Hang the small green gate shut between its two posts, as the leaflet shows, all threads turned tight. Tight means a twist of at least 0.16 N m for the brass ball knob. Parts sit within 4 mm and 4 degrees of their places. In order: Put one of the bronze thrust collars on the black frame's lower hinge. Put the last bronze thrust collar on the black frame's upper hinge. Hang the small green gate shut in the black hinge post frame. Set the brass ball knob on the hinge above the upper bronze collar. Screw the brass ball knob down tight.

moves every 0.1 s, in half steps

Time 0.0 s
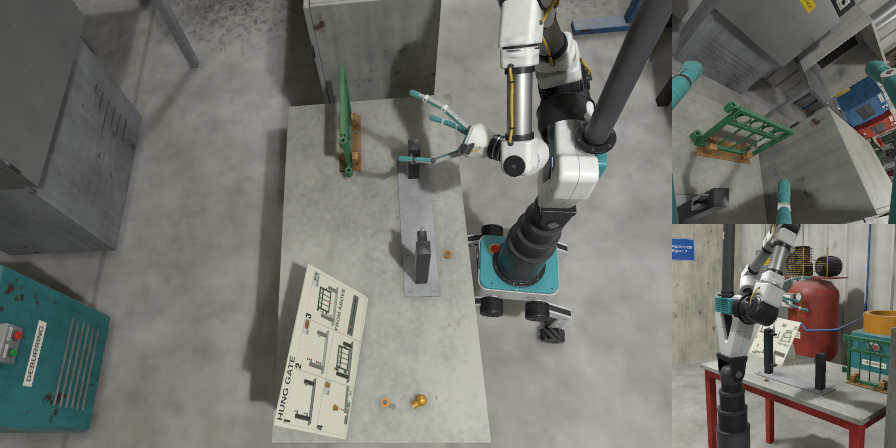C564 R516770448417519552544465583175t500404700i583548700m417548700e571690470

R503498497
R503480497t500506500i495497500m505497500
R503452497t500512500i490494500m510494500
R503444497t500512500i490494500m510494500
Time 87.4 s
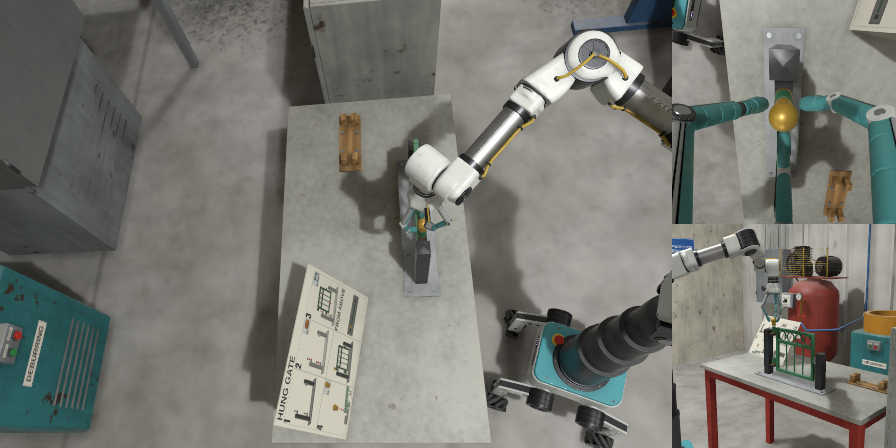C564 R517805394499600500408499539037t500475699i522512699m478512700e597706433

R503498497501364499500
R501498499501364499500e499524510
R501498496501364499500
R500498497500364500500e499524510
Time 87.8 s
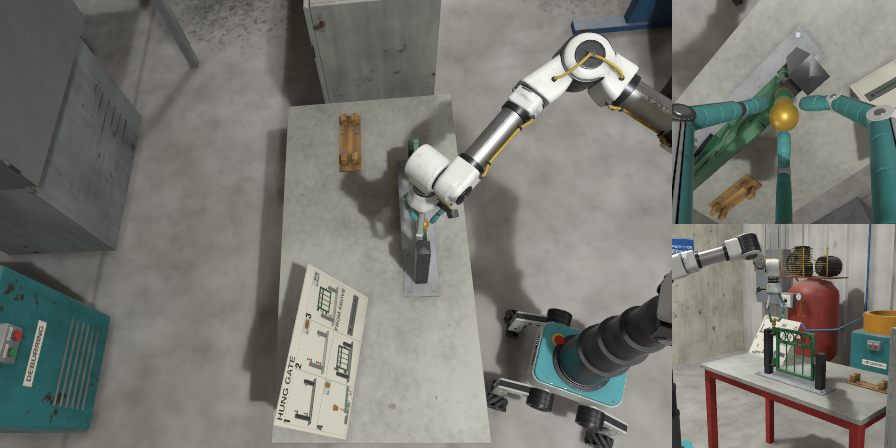C564 R517805394500600500407500463037t500475699i522512699m478512700e597710435

R501498496500364500500
R503498497501362499500e500524508
R503496497501362499500
R501498496501362499500e500520506
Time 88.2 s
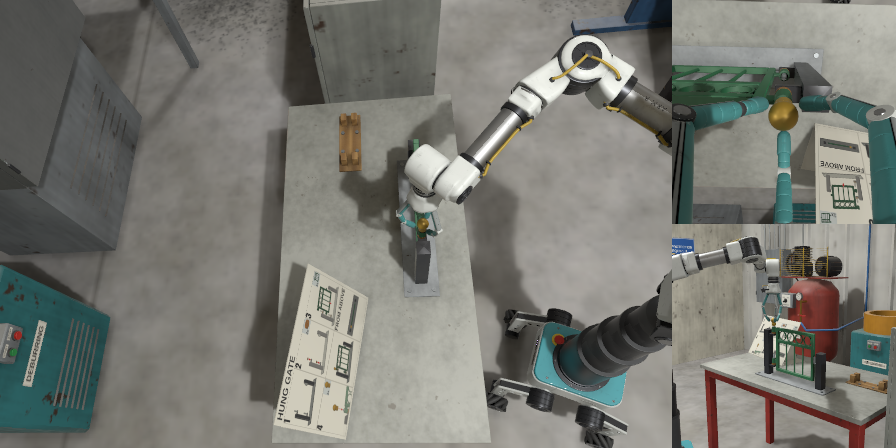C564 R517805394500600500461500408037t500475699i522512699m478512700e597714437

R500498497500364500500
R500498497500364500500e500516506
R503498497500364500500
R503498497500362500500
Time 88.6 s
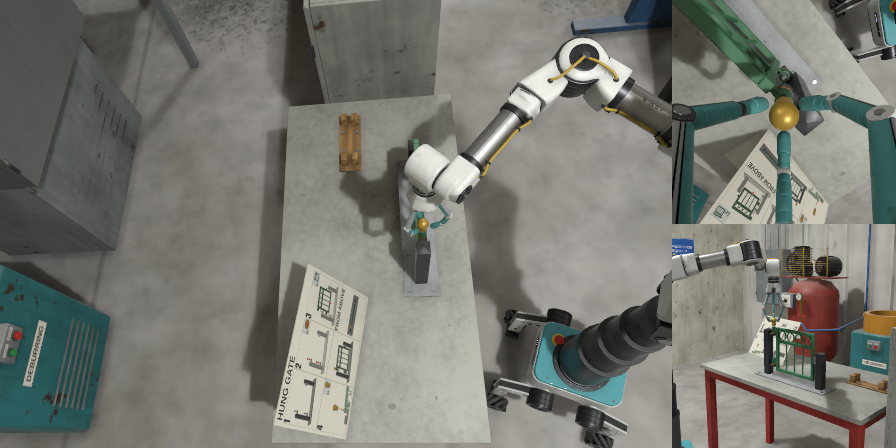C564 R517805394500600500537500407037t500475699i522512699m478512700e597717438

R501498496500362500500e500518506
R500498497501362501500
R501498499503364500500
R503498497501388499500e500514503
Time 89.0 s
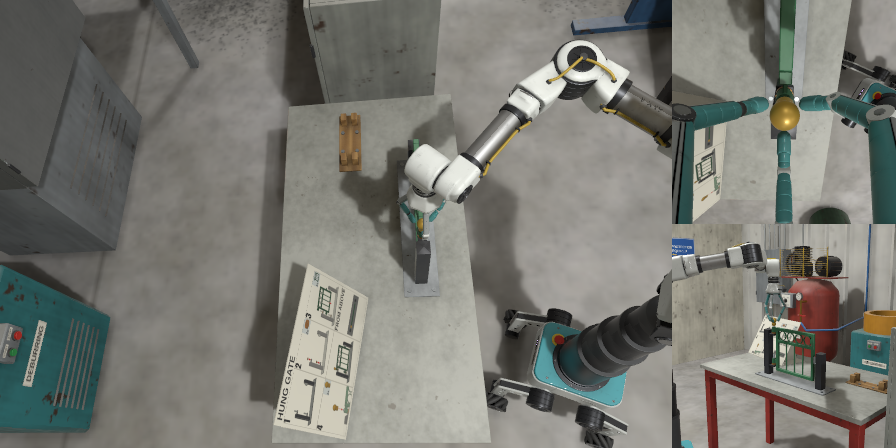C564 R517805394500600500592500461037t500475699i522512699m478512700e597720439

R503498497500428500500
hold
hold
hold
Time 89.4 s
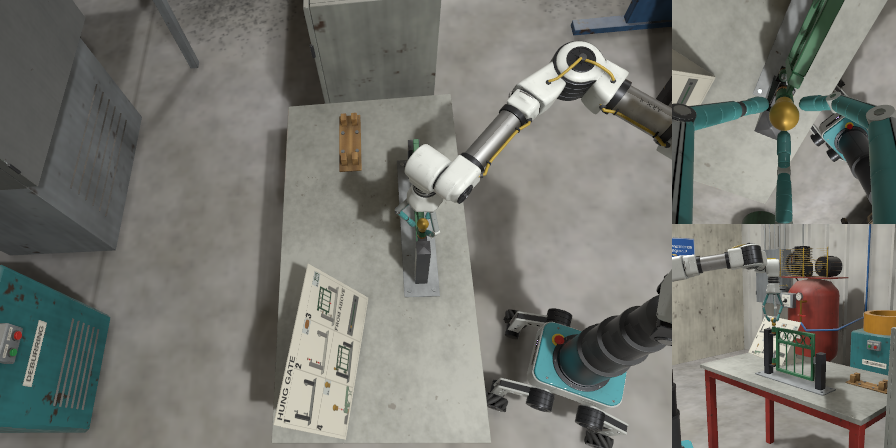C564 R517805394500600500600500492037t500475699i522512699m478512700e597721439

R500496497
Rt500502500i498499500m502499500
Rt500504500i496498500m504498500
Rt500504500m504498500
Rt500504500i496498500m504498500
Rt500504500i501501500m504497500
Rt500501500i499499500m502499500
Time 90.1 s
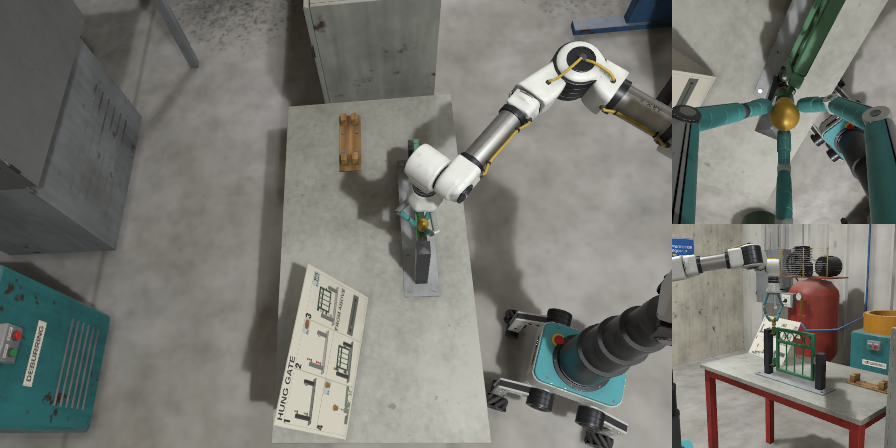C564 R517805394500600500600500492030t500480700i520511700m482510700e597721439

Rt500505498i492495497m508495497
Rt500509497i486492495m513493495
R503498497500508500500
R503498497500544500500
R503498497500586500500i488494497e500490497
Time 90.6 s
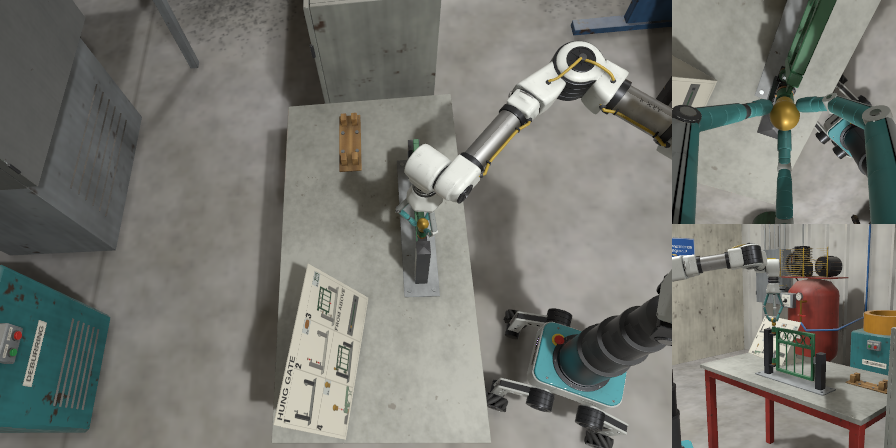C564 R517805394500600500598500479027t500480699i519510699m484510699e597721439

R503498497500620500500m511493496
R503498497500634500500
R503498497500638500500e497488494
R501498496500638500500
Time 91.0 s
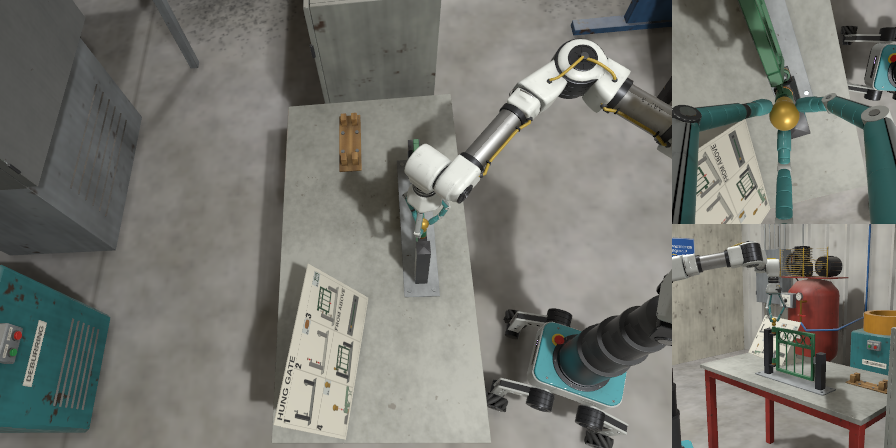C564 R517805394500600500557500418027t500480699i519509699m483510699e597719439

R501498496500638500500e497482492
R501498496500638500500
R501496496500638500500t500509497i486495496m512493496e500480492
R501498496500638500500t500510497m513492495
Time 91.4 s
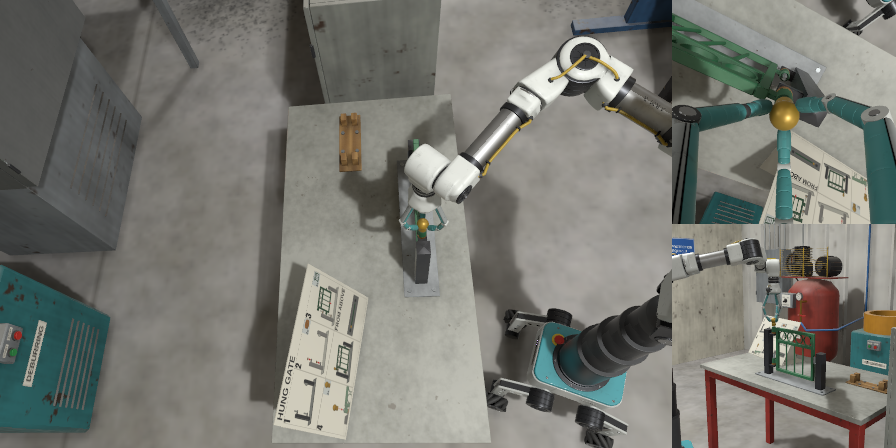C564 R517805395500600500492500400027t500480699i518510699m483510699e597716437

R501498496500638500500
R501496496501640501500i487495496m512493495e500482492
R501496496500640500500t500511497i485494495m514492495
R501496496500640500500t500512496i484493494m516491494e500476489
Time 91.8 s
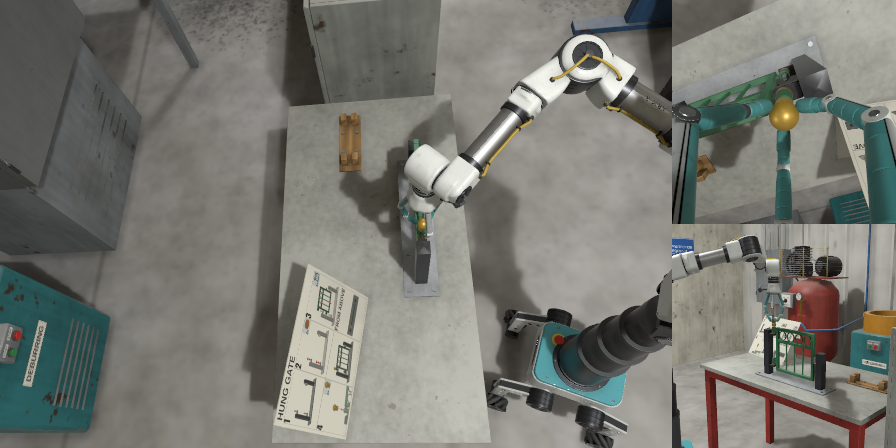C564 R517805395500600501417500444027t500480699i518510699m483509699e597712436

R501496496499638501500t500513496i483492494m517491494
R501496496500638503500t500509498i489495497m512494496e500474489
R501496496501638501500t500510497i487494496m514493495
R501496496501638501500t500508498i489495497m512494496e498474484
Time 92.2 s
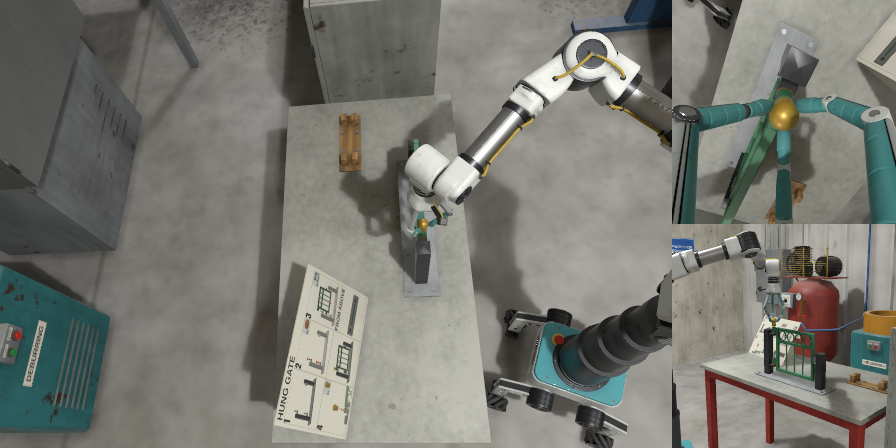C564 R517805395500600501402500520027t500480699i518510699m483510699e597708434

R500496494500638500500t500510497i487494496m514492495
R501496496499638501500t500511497i485493495m516491494e500472483
R501496496499640501500t500513496i483491494m518490493
R501496496500640503500
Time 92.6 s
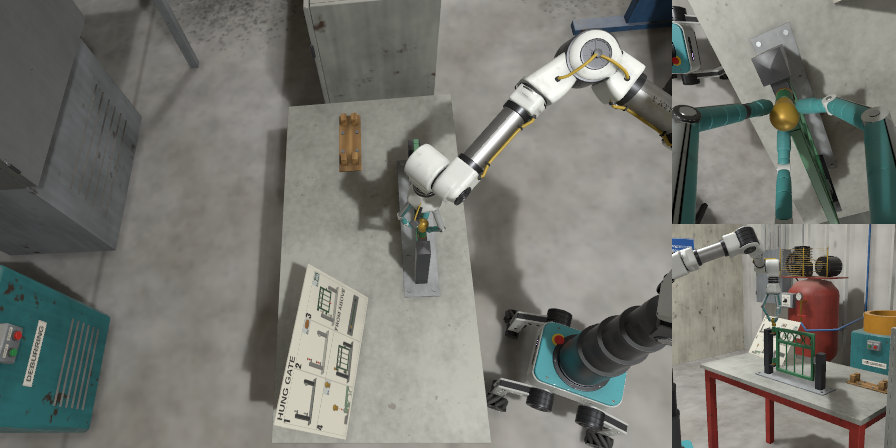C564 R517805394500600500446500584027t500481699i518510699m483510699e597703431

R500496497501640501500t500512496e497472477
R500496497500638500500t500510497i485492495m516491494
R499496496500638500500t500509498i487493496m514492495e497466469
R500496497500630500500
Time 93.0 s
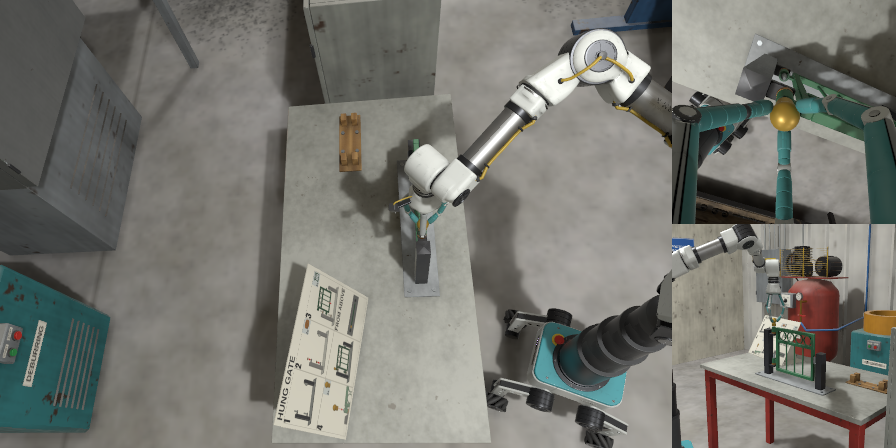C564 R517805394500600500522500598027t500481699i518510699m483510699e596698427

R500496497501594501500t500510497i485492495m516490494
R500496497501552501500t500512496i483491494m518489493
Rt500507498i488494496m512492496
Rt500508498i486493495m514491495
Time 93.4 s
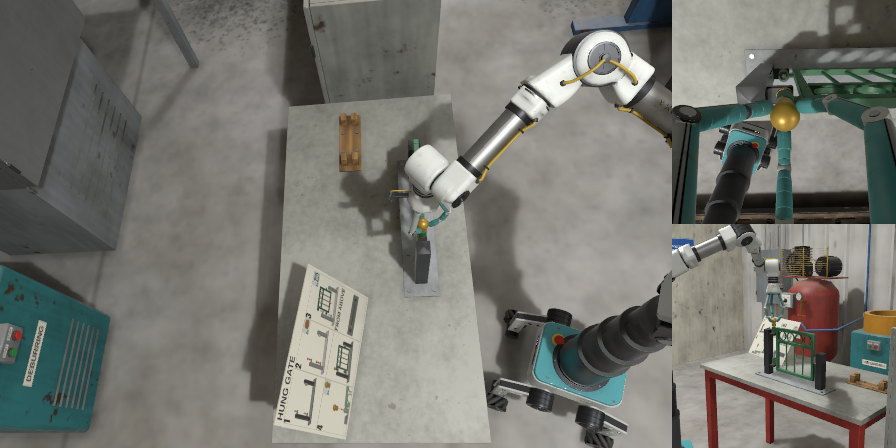C564 R517805394500600501552500586027t500481698i518511699m483510699e596695424

Rt500510497i484492494m516490494
Rt500511497i483491494m518489493
Rt500506498i491495497m509495497
Rt500499500i501500500m500501500
Rm499501500
R501496499500500500500t500498500i502501500m499501500
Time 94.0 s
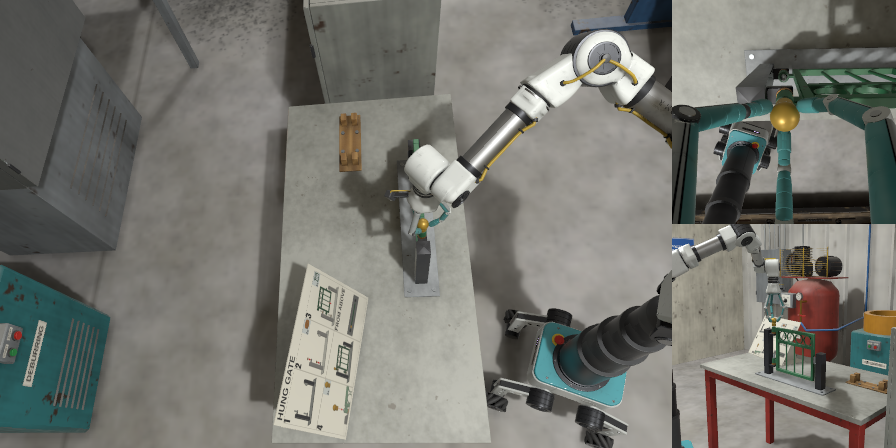C564 R517805394499600501552500586030t500480699i519511699m481511700e596695424

Rt500498500i502501500m499501500
R503498497t500497500i502501500m498501500
Rt500498500
hold
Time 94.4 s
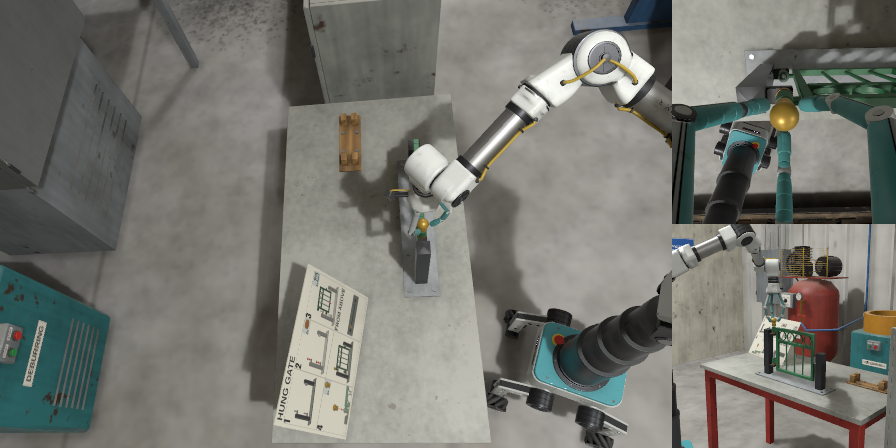C564 R517805394500600501552500586035t500477699i521512699m479513700e596695424

R503500497500492500500t500499500i501500500
R503500497500476500500t500498500
R503500497499448499500
R501500496499414499500e499526518
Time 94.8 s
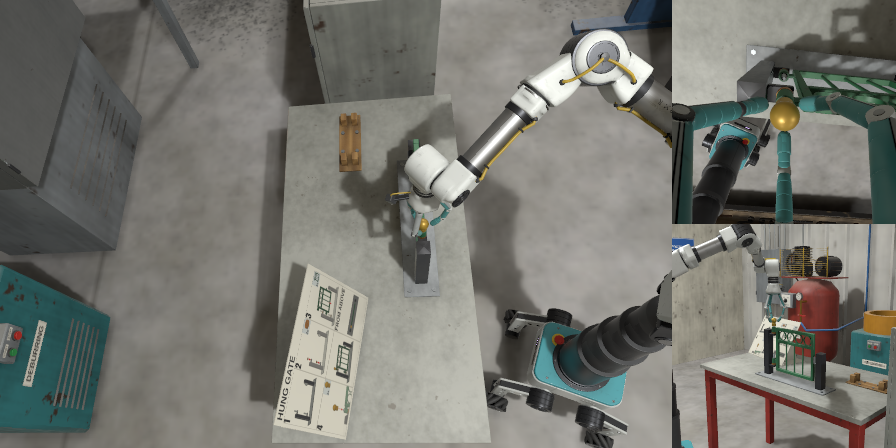C564 R517805394500600500536500593037t500475699i522512699m478513700e596696425

R500498497500386500500t500500501
R501498499500370500500
R501498496500366500500e500536525
R501498499500364500500
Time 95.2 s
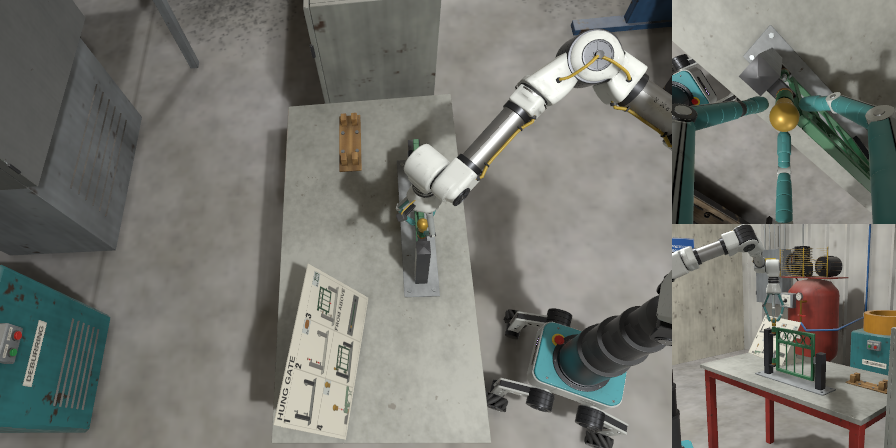C564 R517806394500600500465500594037t500475700i522512699m478513700e597701429

R500498497500364500500
R503498497500364500500e499530518
R503498497500364500500
R501496496500364500500
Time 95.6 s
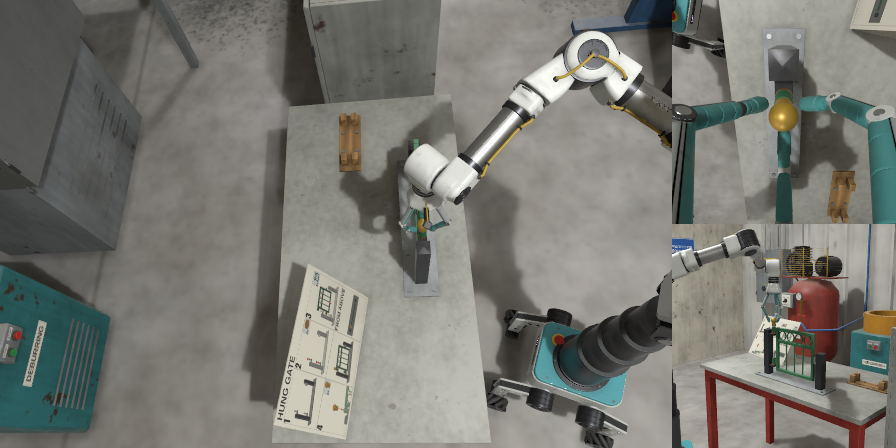C564 R517805394500600500409500541037t500475700i522512699m478513700e597706433

R501498496500364500500e497532514
R500498497500364500500
R501498499500364500500e500524511
R501498499500364500500
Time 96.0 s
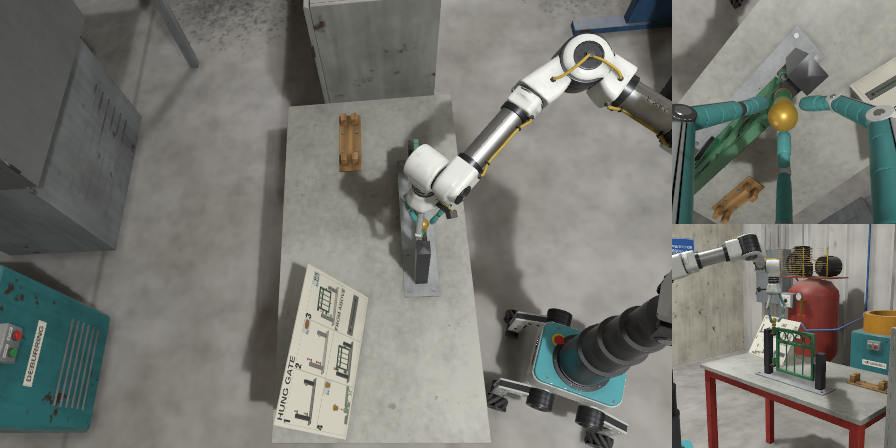C564 R517805394500600500406500465037t500475700i522512699m478513700e597711435

R501498496501364501500
R503498497501364501500e497524509
R501498496500364500500
R501498499500364500500e500516506
